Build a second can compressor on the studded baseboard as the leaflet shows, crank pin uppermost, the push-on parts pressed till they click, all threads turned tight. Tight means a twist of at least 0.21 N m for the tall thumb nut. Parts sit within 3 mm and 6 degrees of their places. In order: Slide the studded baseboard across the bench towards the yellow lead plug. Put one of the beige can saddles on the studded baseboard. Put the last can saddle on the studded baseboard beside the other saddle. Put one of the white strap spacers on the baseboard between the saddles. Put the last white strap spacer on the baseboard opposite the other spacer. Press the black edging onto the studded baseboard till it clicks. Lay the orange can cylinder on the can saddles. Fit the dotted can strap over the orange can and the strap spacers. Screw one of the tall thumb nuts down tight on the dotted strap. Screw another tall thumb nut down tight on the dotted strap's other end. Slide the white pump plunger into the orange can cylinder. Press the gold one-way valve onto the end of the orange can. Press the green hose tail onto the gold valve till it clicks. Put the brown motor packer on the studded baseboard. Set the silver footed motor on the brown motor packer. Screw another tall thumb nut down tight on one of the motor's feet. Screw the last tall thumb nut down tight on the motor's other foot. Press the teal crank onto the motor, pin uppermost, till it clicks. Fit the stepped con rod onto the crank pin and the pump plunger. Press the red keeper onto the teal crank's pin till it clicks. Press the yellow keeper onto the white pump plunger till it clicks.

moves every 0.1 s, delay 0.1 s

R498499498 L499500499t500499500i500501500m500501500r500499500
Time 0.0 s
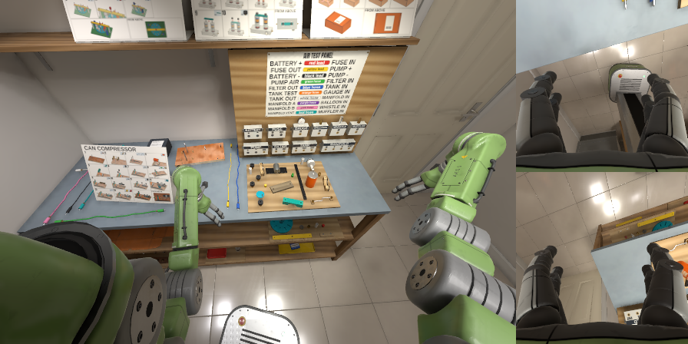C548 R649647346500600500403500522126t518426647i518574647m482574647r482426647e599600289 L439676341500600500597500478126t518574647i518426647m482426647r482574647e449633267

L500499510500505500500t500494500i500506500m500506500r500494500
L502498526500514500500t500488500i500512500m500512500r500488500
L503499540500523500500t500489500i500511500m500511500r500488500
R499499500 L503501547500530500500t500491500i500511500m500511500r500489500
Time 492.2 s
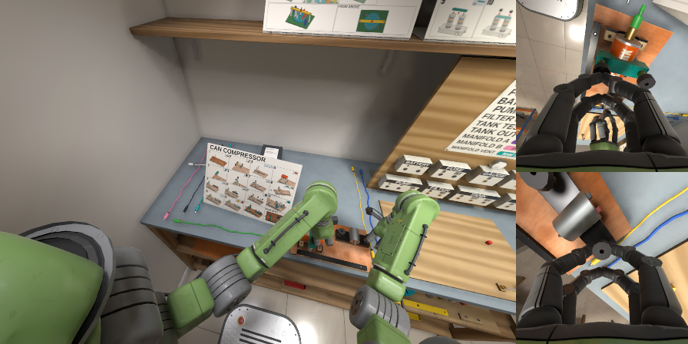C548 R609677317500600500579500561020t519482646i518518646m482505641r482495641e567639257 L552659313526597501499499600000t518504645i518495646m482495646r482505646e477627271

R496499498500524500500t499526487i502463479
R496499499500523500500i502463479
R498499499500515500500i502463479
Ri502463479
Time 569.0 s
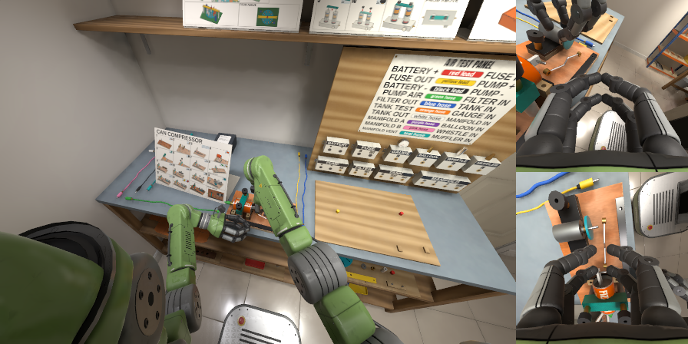C548 R506668347515599503459509409013t518485646i518514646m482514647r482485646e527612276 L483677326592539493505470405000t518505646i518492646m482493646r482506646e448638259

hold
hold
hold
hold
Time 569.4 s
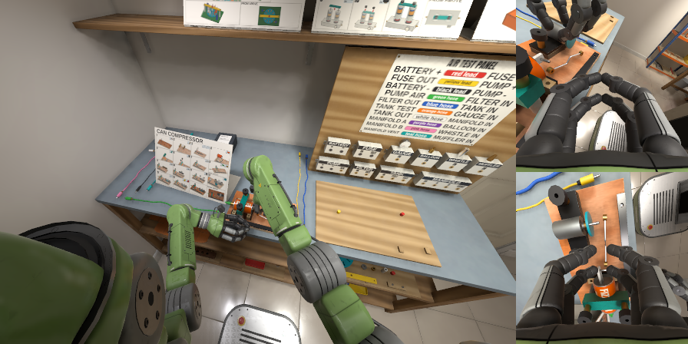C548 R506669347515599503459509409013t518485646i518514646m482514647r482485646e528612274 L484677326592538493505470405000t518505646i518492646m482493646r482506646e450638258

R501501499
R499509500
R498517500499499501500
R498523499
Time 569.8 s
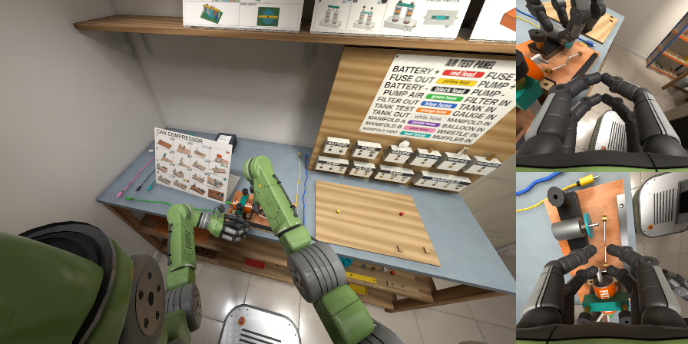C548 R506670347515599503459509409013t518485646i518514646m482514647r482485646e528613275 L483677326592538493505470405000t518505646i518492646m482493646r482506646e449638259

R499524498
R500523498
R501520499 Lm500503498
R501516499
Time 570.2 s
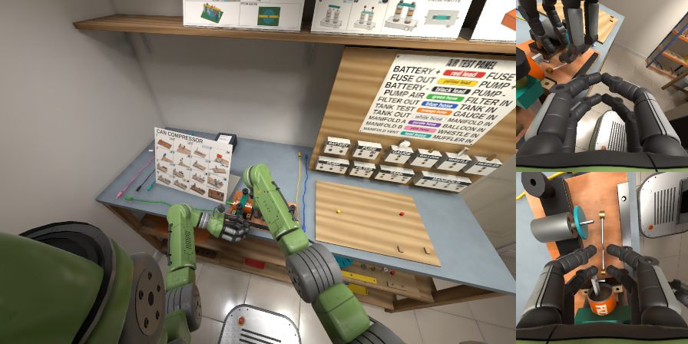C548 R505680347514599502460507409013t518485646i518514646m482514647r482485646e528617275 L483677326592538493505470405000t518505646i518492646m482493646r482506646e450638258

R501513499
R500510499
R500507499
hold
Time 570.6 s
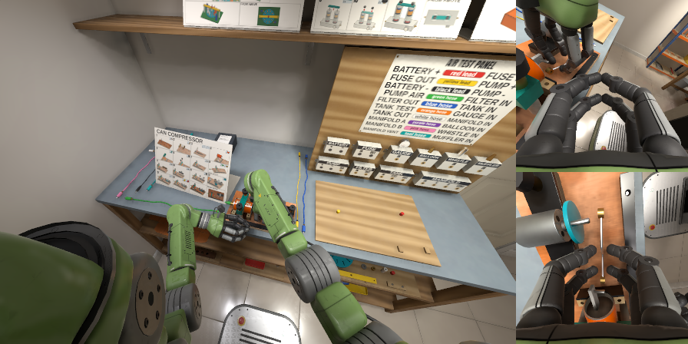C548 R505686347514599502460507409013t518485646i518514646m482514647r482485646e528619275 L483677326592538493505470405000t518505646i518492646m482493645r482506646e449638258

hold
R502501499498499502500
R502501499497499504500
hold
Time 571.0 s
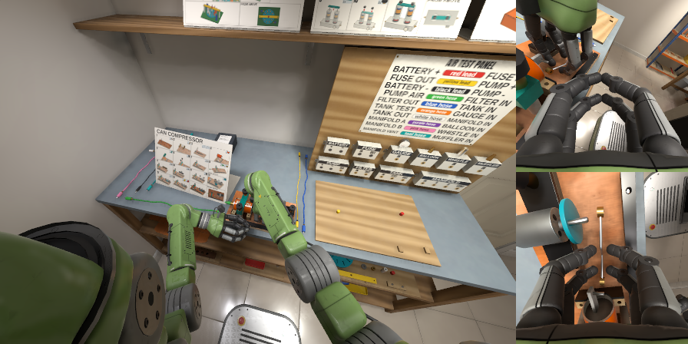C548 R505687347513599501461506408013t518485646i518514646m482513646r482485646e528620276 L483677326592538493505470405000t518505646i518492646m482493645r482506646e450638259

R501500499499500501500m500502501
hold
hold
Rm500502501 Lm500504499
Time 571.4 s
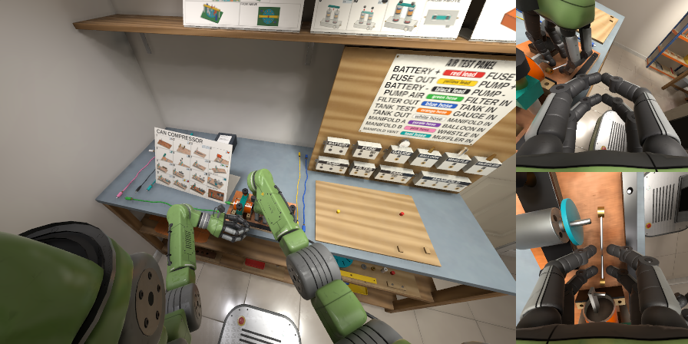C548 R505687347510599499461503408013t518485646i518514646m482514646r482485646e528619277 L483677326592538493505470405000t518505646i518492646m482493645r482506646e449638258

hold
Rt500505500i500496500m500496500r500505500
hold
Rt500505500i500496500m500496500r500505500
Rt500505500i500496500m500496500r500505500
Rt500505500i500496500m500496500r500505500
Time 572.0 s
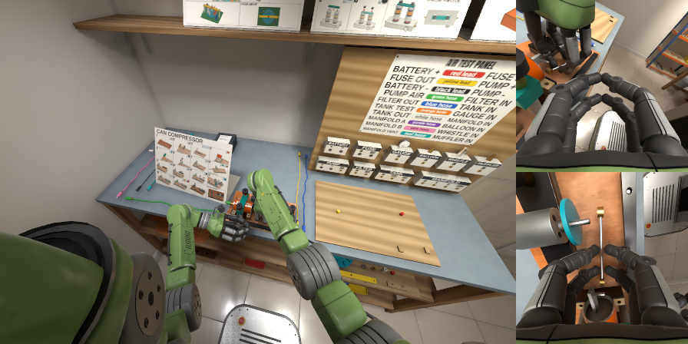C548 R505687347510599499461503408005t518490646i518511646m482510646r482490647e528619277 L483677326592538493505470405000t518505646i518492646m482493646r482506646e449638259

Rt500505500i500495500m500496500r500505500
Rt500502499i500497499m500498499r500503499
Rt500505497i500491496m500492496r500508496
Rt500509495i500485492m500487493r500513493
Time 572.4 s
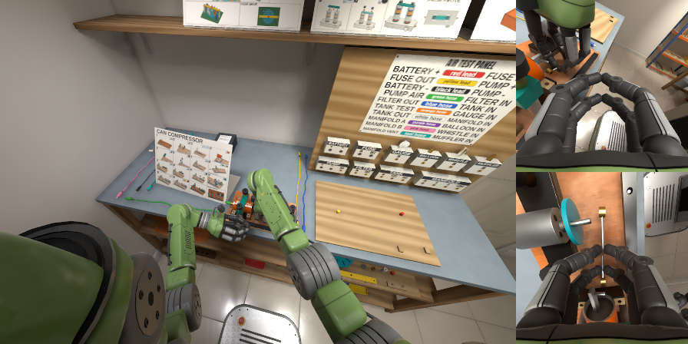C548 R505687347510599499461503408001t518493647i518510647m482509647r482492647e528619277 L483677326592538493505470405000t518505646i518492646m482493646r482506646e449638259

Rt500510494i500485492m500486493r500514492
Rt500510495i500486493m500487494r500513494
Ri500487494r500510495
hold
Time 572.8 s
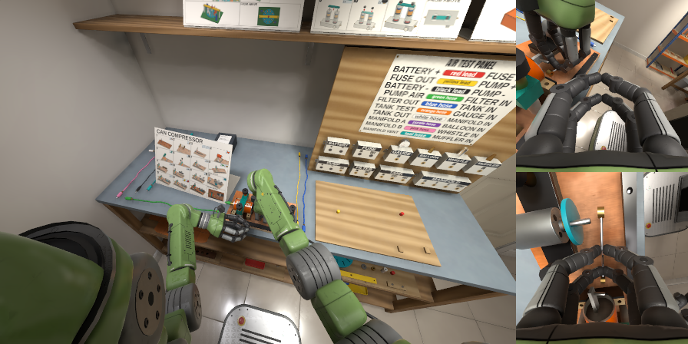C548 R505687347510599499461503408000t518493646i518508646m482505644r482496644e528619277 L483677326592538493505470405000t518505646i518492646m482493646r482506646e449638259

hold
R501498498
R501496497499499499500
R500493495496498498500
R498489495493497498500
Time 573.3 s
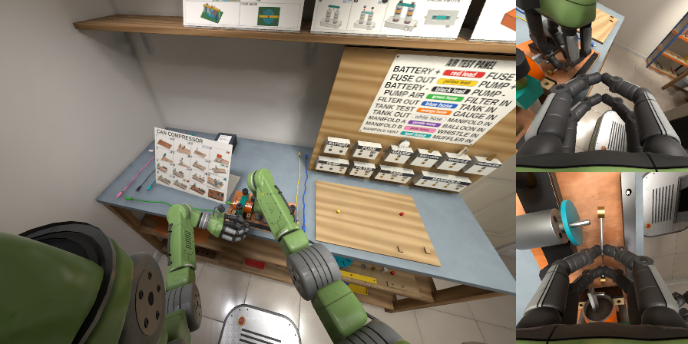C548 R505687347511599498461502408000t518493646i518508646m482505645r482496644e528619277 L483677326592538493505470405000t518505646i518492646m482493646r482506646e449638258

R498486496492497498500
R498486497492496498500
R499487498493497498500
R499488499495498498500
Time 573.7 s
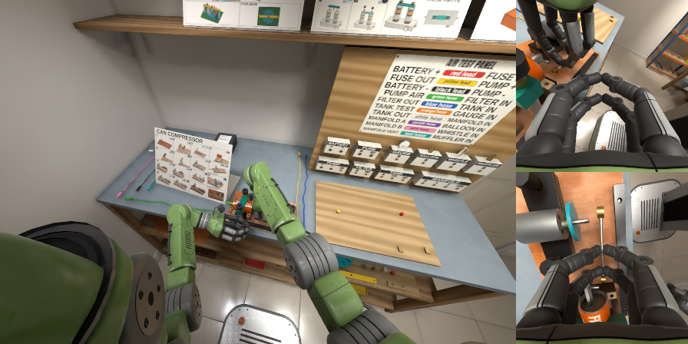C548 R504682345514598488466494406000t518493646i518508646m482506645r482495645e526613281 L483677326592538493505470405000t518505646i518492646m482493646r482506646e450638258

R500491500497499499500
R501495500e499499505
Re500503502
hold
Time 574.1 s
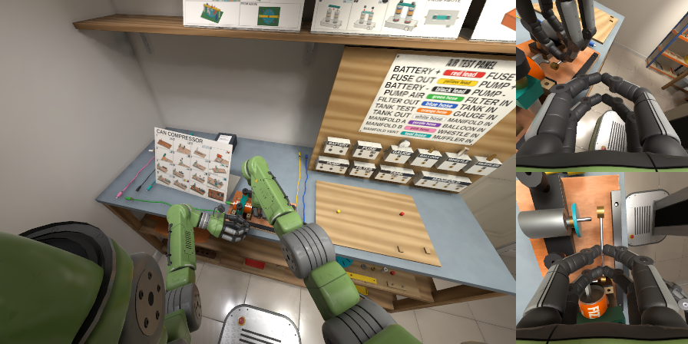C548 R504678345516597483467489406000t518493646i518508646m482506645r482495645e524609285 L483676326592538493505470405000t518505646i518492646m482493646r482506646e450638258

hold
R500499499
Lt500498499
R501498500500500503500
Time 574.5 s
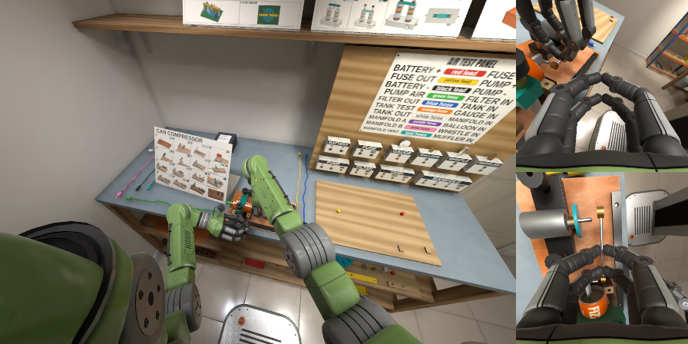C548 R504677345516597483467489406000t518493646i518508646m482506645r482495645e524609285 L483676326592538493505470405000t518505646i518492646m482493646r482506646e450637258

R501498501499501505500
R502498501499501504500
R502499501499501503500
hold
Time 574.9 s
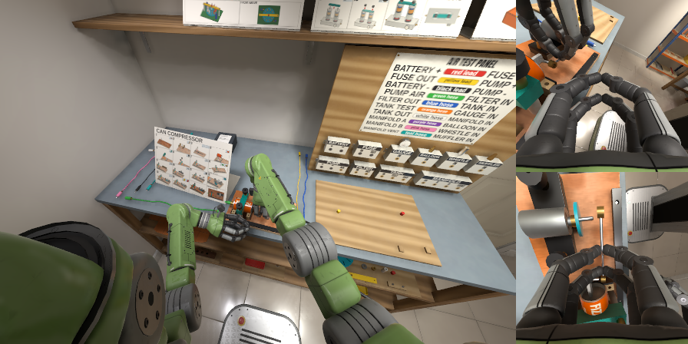C548 R504677346511598482467487407000t518493646i518508646m482506645r482495645e526609285 L483676326592538493505470405000t518505646i518492646m482493646r482506646e449637258

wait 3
R501499499
hold
R501499499501500499500
hold
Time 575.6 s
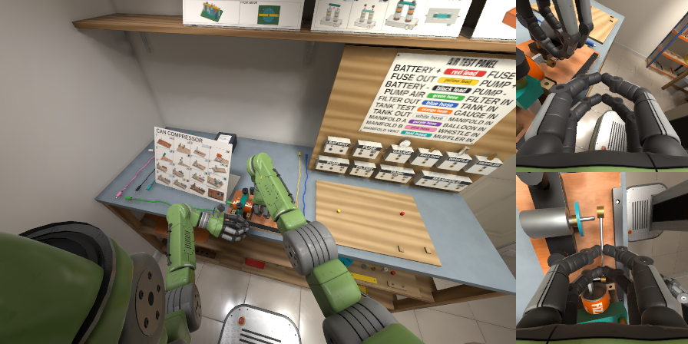C548 R504677346510598482467486407000t518493646i518508646m482506645r482495645e526609286 L483676326592538493505470405000t518505646i518492646m482493646r482506646e450637258

R501499499501501500500
hold
hold
hold
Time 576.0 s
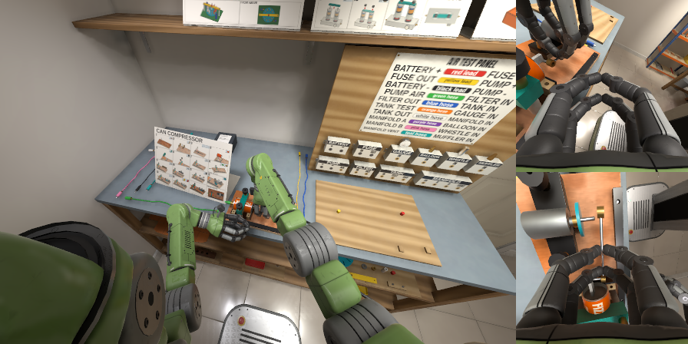C548 R504677347510598483466487407000t518493646i518508646m482506645r482495645e526609285 L483676326592538493505470405000t518505646i518492646m482493646r482506646e450637258

hold
R501499500500501500500
hold
hold
hold
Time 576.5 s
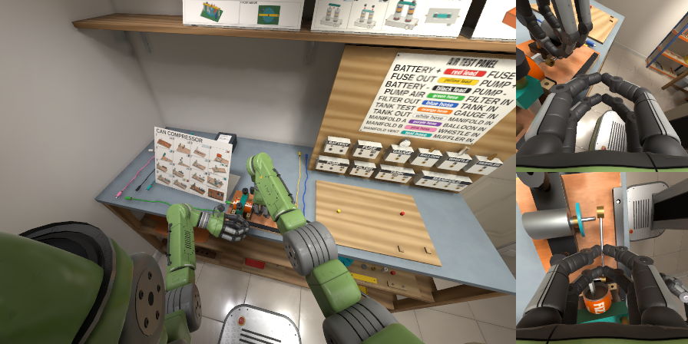C548 R504677347510598483465487407000t518493646i518508646m482506645r482495645e526609286 L483676326592538493505470405000t518505646i518492646m482493646r482506646e450637258

R501500499501501500500 Lt500497499
hold
hold
R500500499
hold
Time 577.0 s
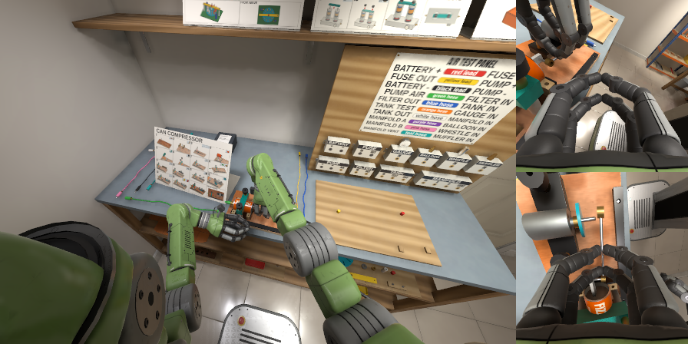C548 R504677347510598483464488407000t518493646i518508646m482506645r482495645e526610286 L483676326592538493505470405000t518505646i518492646m482493646r482506646e450637258

R500499499500501500500
R501498500
hold
R501499499500501500500
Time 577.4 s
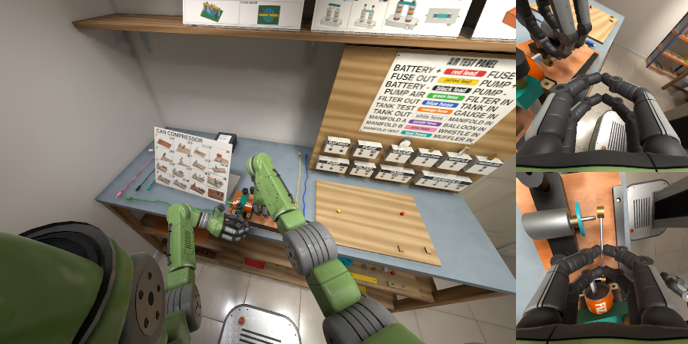C548 R504677347510598483463488408000t518493646i518508646m482506645r482495645e526610286 L483676326592538493505470405000t518505646i518492646m482493646r482506646e450637258

R501500499
hold
hold
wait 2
R500499498503500499500
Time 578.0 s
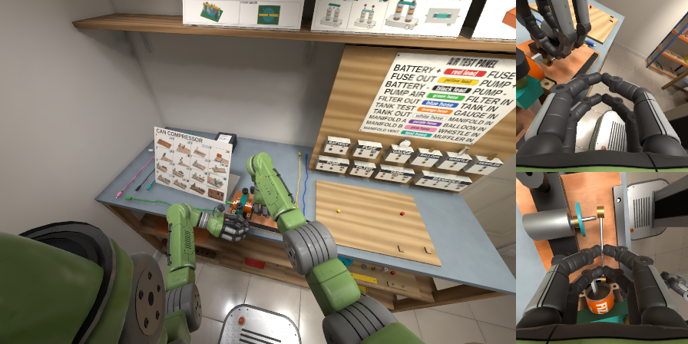C548 R504677348510598483462488408000t518493646i518508646m482506645r482495645e526609286 L483676326592538493505470405000t518505646i518492646m482493646r482506646e450637258

R499499498505500498500
R499499498505499498500
R499500499504499499500
R499500499504499499500
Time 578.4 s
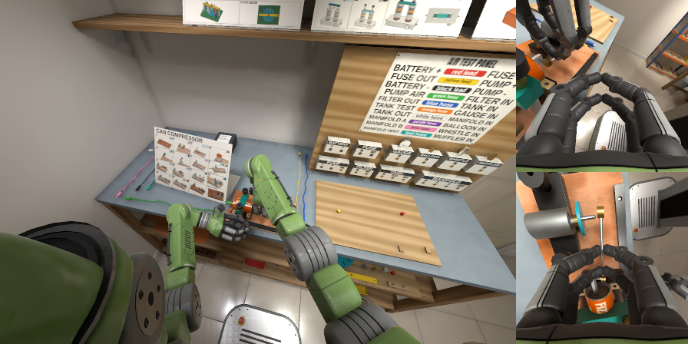C548 R504677348512599488463493407000t518493646i518508646m482506645r482495645e526611283 L483676326592538493505470405000t518505646i518492646m482493646r482506646e450637258

R498500499504499498500
R499500498503499498500
R499500498502500499500
R500499499
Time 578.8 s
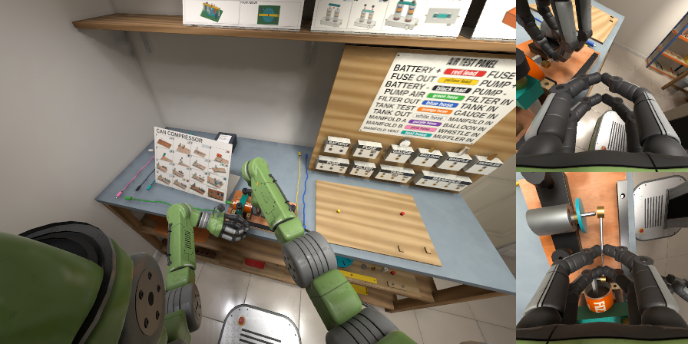C548 R503678348514599493464499407000t518493646i518508646m482506645r482495645e525613281 L483676326592538493505470405000t518505646i518492646m482493646r482506646e450637258

R501499499501500500500
hold
hold
hold
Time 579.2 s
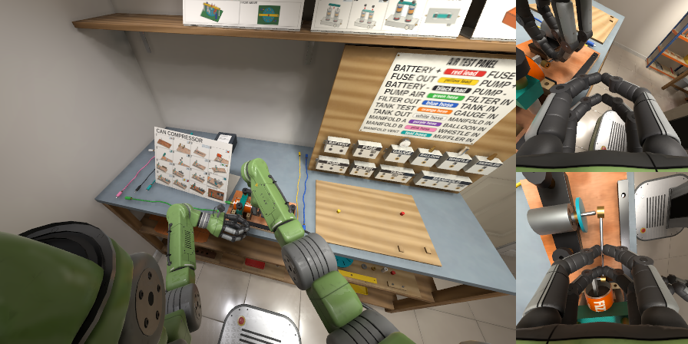C548 R503678348514599495464500407000t518493646i518508646m482506645r482495645e525614280 L483676326592538493505470405000t518505646i518492646m482493646r482506646e450637258

hold
R500500499
hold
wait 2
R501499499501499500500
